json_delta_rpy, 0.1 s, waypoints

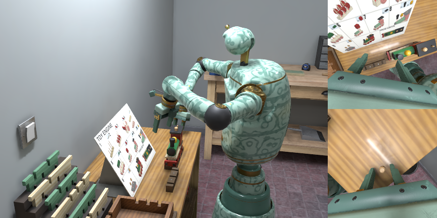R 388 -228 18, 17 22 -96, 79 -62 0, 42. L 447 233 241, 22 -18 -96, -63 -78 0, 80. Base. Camera 352 1619 843, 6 -93 -35, -100 -7 1

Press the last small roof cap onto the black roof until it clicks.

{"right": {"position": {"x": 0.0, "y": -0.2, "z": 0.5}, "rotation": {"roll": 0.8, "pitch": 0.0, "yaw": 0.1}, "grip": 0.00}, "left": {"position": {"x": -0.6, "y": -0.8, "z": 0.3}, "rotation": {"roll": -0.2, "pitch": 0.0, "yaw": 0.1}}, "base": {"forward": 0.1, "left": 0.2, "turn_left": 0.0}}
